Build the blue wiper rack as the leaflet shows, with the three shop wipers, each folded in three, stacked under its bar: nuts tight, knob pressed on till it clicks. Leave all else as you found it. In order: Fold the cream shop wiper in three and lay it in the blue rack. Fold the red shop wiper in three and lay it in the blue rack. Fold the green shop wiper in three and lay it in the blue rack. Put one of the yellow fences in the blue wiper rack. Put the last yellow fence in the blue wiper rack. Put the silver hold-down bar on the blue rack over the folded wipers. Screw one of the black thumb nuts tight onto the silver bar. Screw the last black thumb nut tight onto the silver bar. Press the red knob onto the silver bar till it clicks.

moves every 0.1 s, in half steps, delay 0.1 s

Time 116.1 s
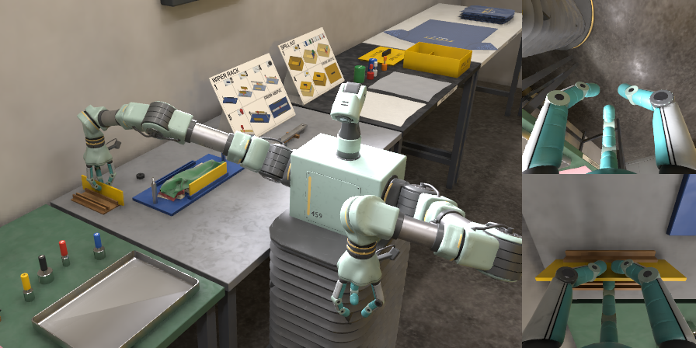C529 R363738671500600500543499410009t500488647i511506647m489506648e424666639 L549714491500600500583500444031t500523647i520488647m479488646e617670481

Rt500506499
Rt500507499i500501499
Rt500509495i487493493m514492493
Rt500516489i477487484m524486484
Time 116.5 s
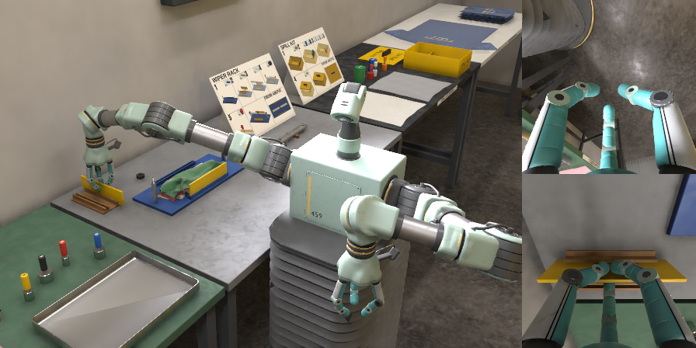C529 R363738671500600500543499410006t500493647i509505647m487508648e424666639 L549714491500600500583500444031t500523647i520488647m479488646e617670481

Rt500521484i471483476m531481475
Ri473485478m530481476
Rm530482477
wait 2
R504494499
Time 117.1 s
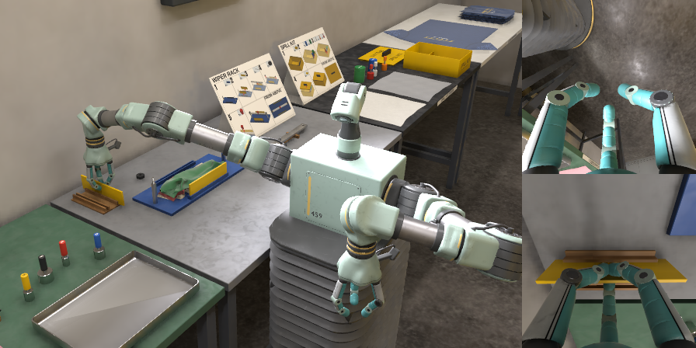C529 R363739671500600500543499410001t500494646i505502645m489507647e424666639 L549714491500600500583500444031t500523647i520488647m479488646e617670481

hold
hold
hold
R504488499500522500500
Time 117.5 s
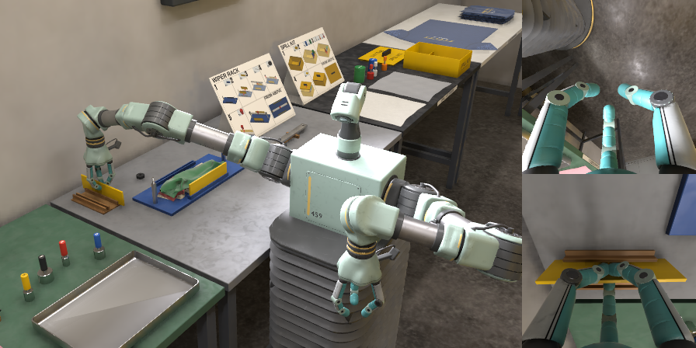C529 R363738671500600500543499410001t500494645i505502645m489507647e424665639 L549714491500600500583500444031t500523647i520488647m479488646e617670481

R504482499500544500500
R503478500500558500500i474486479
R503476500500562500500
R503476500500562500500m528482477
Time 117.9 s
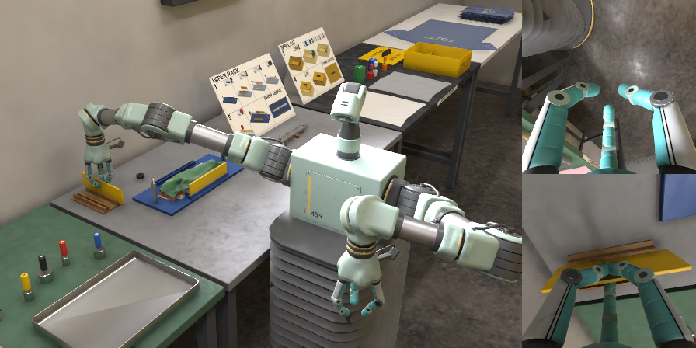C529 R363736671500600500518499402001t500493646i507501645m491507647e424665638 L549714491500600500583500444031t500523647i520488647m479488646e617670481

R503476500500562500500t500521486m527481477e501502492
R503478500500560500500e501502494
R503476500500560500500
R504476499500560500500
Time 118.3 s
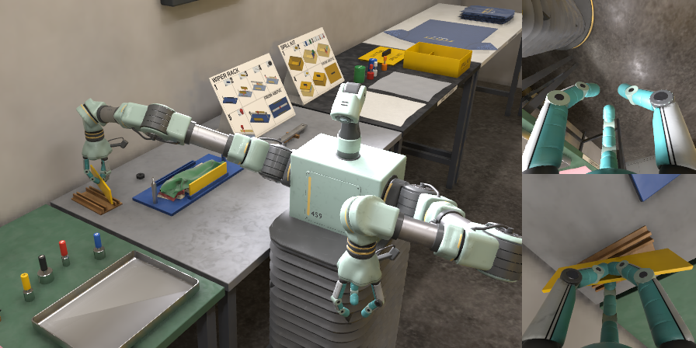C529 R363732671500600500479500402001t500493646i506501645m491507647e424666636 L549714491500600500583500444031t500523647i520488647m479488646e617670481

R503478500500562500500
R503478500500562500500
R503478500500562500500
R503478500500560500500
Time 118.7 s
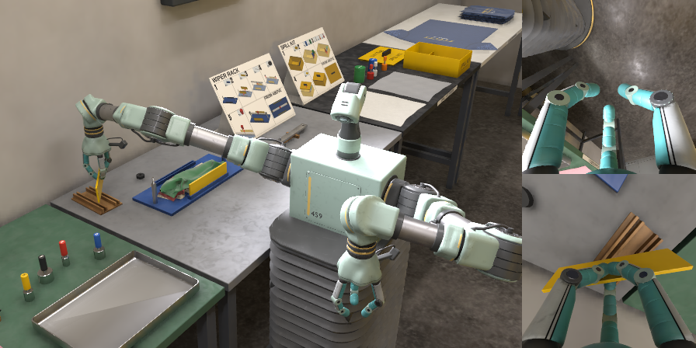C529 R363729671500600500443500418001t500493646i506501645m491507647e424667635 L549714491500600500583500444031t500523647i520488647m479488646e617670481

R503476500500560500500
R503476500500560500500
R504478499500558500500
R504484499500540500500
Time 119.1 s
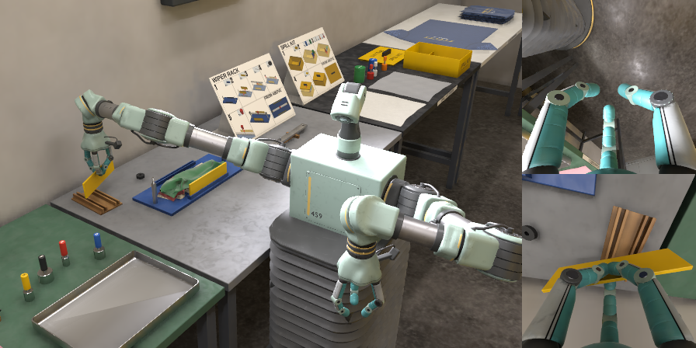C529 R363725671500600500416500445001t500493646i506501645m491507647e423668634 L549714491500600500583500444031t500523647i520488647m479488646e617670481

R503490500
hold
hold
hold
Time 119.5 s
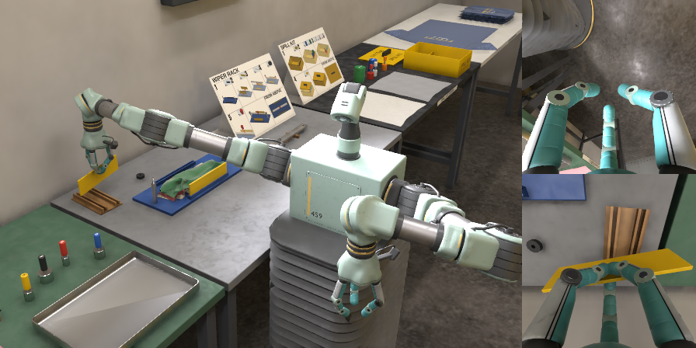C529 R363724671500600500410500457001t500493646i506501645m491507647e423668634 L549714491500600500583500444031t500523647i520488647m479488646e617670481

hold
B493500500
B482500500
B469500500
B458500500
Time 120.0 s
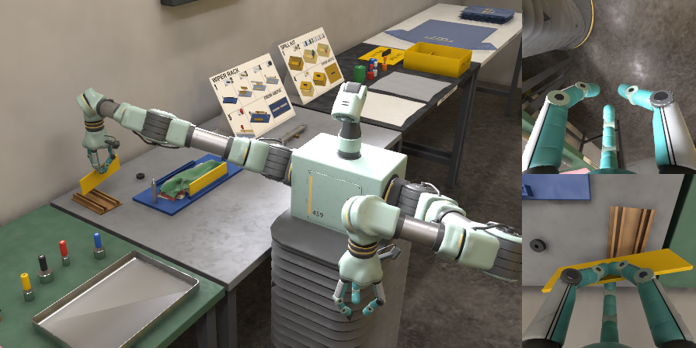C529 R365724674501600500410501456001t500493646i506501645m491507647e425668637 L551714494501600500583500444031t500523647i520488647m479488646e619670483

B448500499
B441500499
B437500499
B436500499
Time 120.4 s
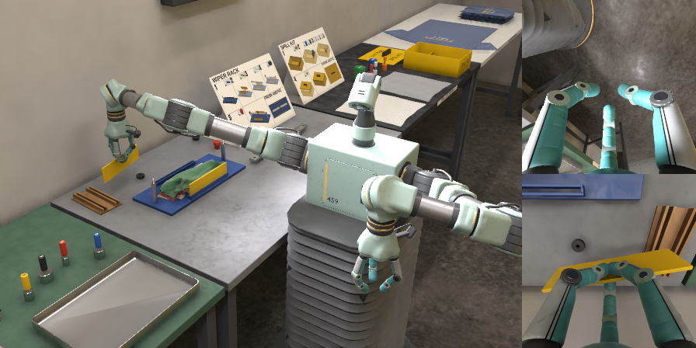C529 R379724694500600500410500457001t500493646i506501645m491507647e437668655 L565713514500600500583500444031t500523647i520488647m479488646e631670501

B437500499
B441499500
B447499500
B456500499
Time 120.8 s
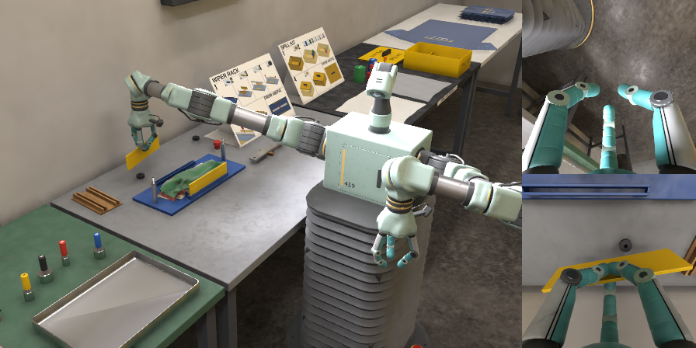C529 R394724716500600500410500457001t500493646i506501645m491507647e452668677 L579713536500600500583500444031t500523647i520488647m479488646e645670523

B467500499
B480500500
hold
hold
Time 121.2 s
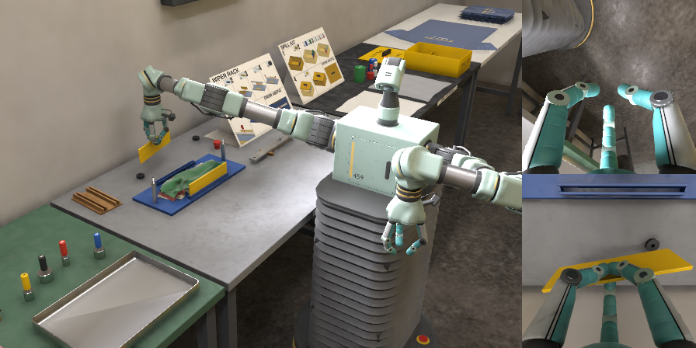C529 R401724727500600499410500457001t500493646i506501645m491507647e460668689 L586713546500600499583500444031t500523647i520488647m479488646e653670535

hold
hold
hold
hold
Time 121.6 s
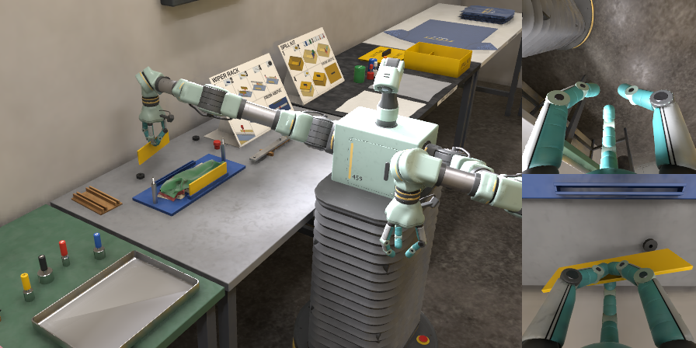C529 R401724726500600500410500457001t500493646i506501645m491507647e460668689 L585714545500600500583500444031t500523647i520488647m479488646e653670535

hold
hold
hold
hold
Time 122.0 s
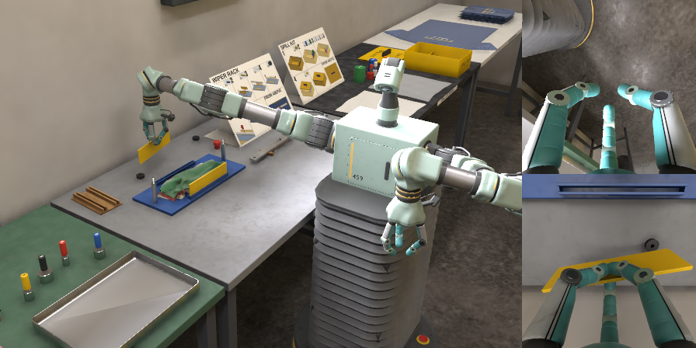C529 R401724726500600500410500457001t500493646i506501645m491507647e460668689 L586714546500600500583500444031t500523647i520488647m479488646e653670535

hold
R504492499
R511472495
R520452483
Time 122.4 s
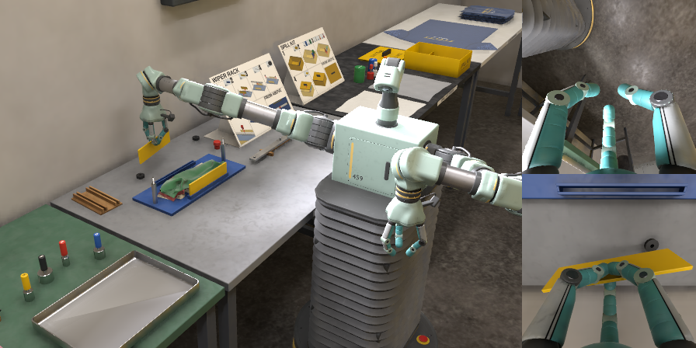C529 R401724726500600500410500457001t500493646i506501645m491507647e460668689 L586714546500600500583500444031t500523647i520488647m479488646e653670535

R540454463
R560472446
R575490433
R580500427e534466376
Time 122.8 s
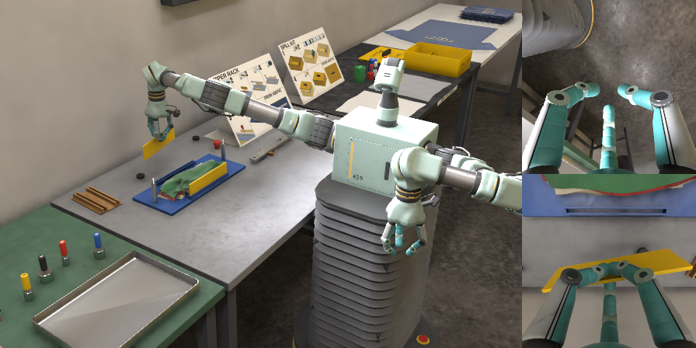C529 R408718719500600500410500457001t500493646i506501645m491507647e463661678 L586714546500600500583500444031t500523647i520488647m479488646e654670535

R573516434500500500500e533478392
R558532450
R538550470
R518566487
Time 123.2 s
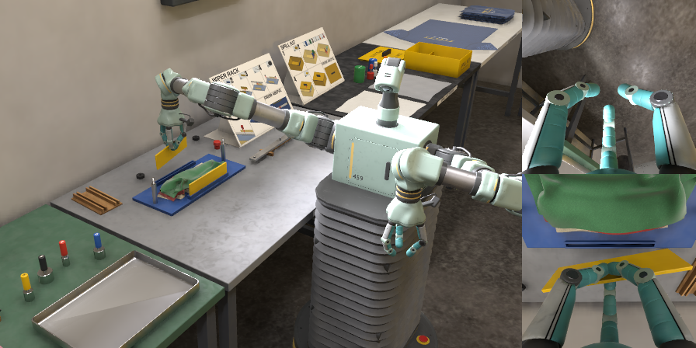C529 R420722708499600500410499457001t500493646i506501645m491507647e468656659 L586714545500600500583500444031t500523647i520488647m479488646e653670535

R506558495
R503534500
hold
hold
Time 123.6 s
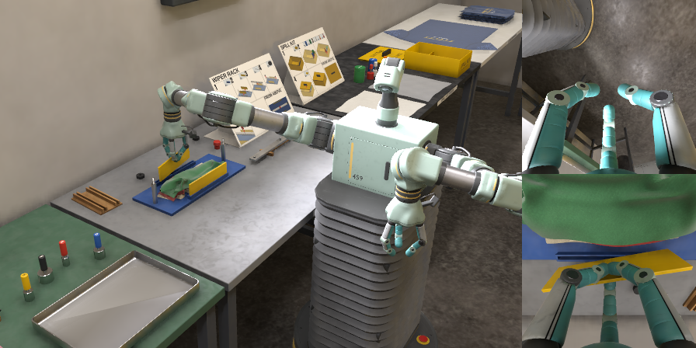C529 R421731707500600500410500457001t500493646i506501645m491507647e467662655 L585714546500600500583500444031t500523647i520488647m479488646e653670535

R503496500
hold
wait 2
R501498502
hold
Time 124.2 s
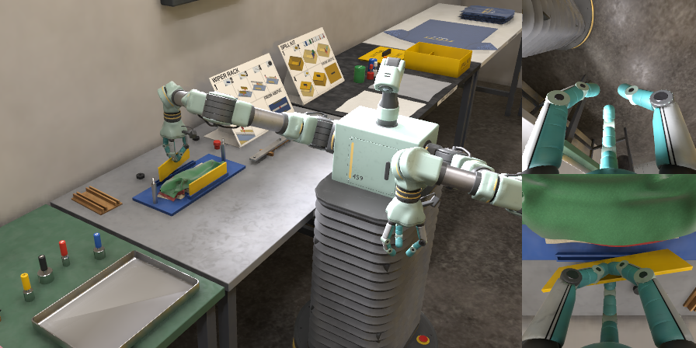C529 R421731707500600500410500457001t500493646i506501645m491507647e467662655 L586714546500600500583500444031t500523647i520488647m479488646e653670535

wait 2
R503496500501504502500
R503498500500510503500
R504498502500514503500
R504500502500514503500
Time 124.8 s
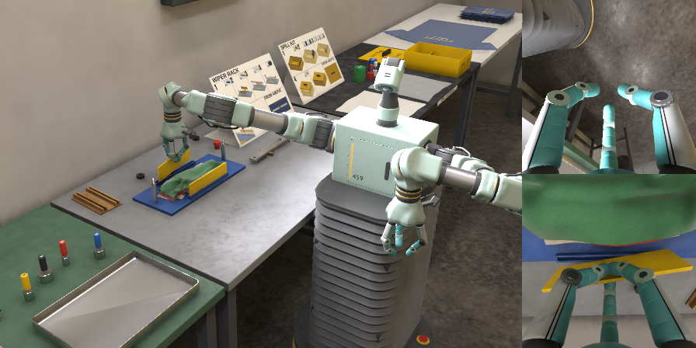C529 R421732707499600500408499460001t500493646i506501645m491507647e467663654 L586714546500600500583500444031t500523647i520488647m479488646e653670535

R505498504500514503500
R502498503500514503500
R502498503500514503500
R504500502500514503500
